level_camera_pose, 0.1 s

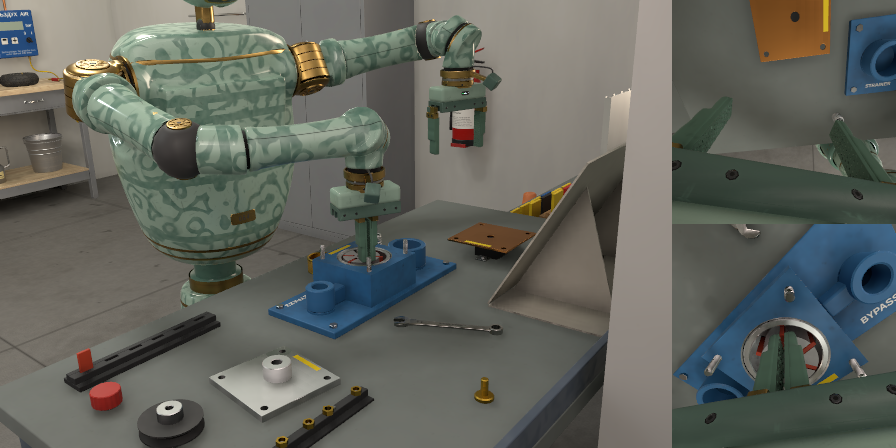R 37 408 1084, 0 100 1, -94 0 -33, 4. L 237 279 1359, 0 100 0, -87 0 -49, 103. Base. Camera 491, -1 31 95, 100 4 0
R509602521500600501406500467004 L559570590500600500413500451103 B500500500

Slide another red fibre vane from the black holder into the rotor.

R509602521500600501406500467014
